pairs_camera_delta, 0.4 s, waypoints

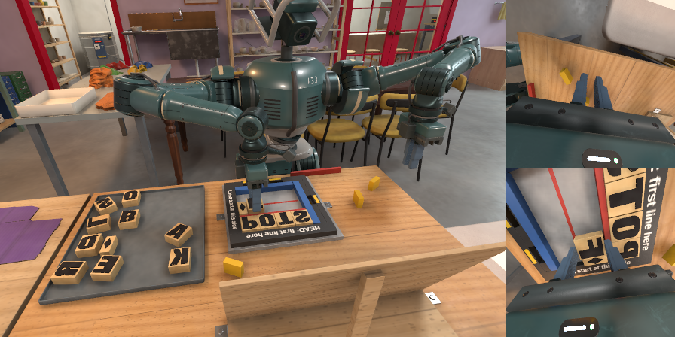R 4 81 722, 2 87 50, 15 49 -86, 49. L 417 -17 745, 3 87 50, 15 49 -86, 14. Base. Camera 482, -2 -87 -50

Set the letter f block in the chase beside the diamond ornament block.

R: position x=-1 y=+8 z=+3 rotation rx=-0.1 ry=+0.1 rz=+0.1 grip=+15 | base forward=+0 left=+0 turn_left=+0.0
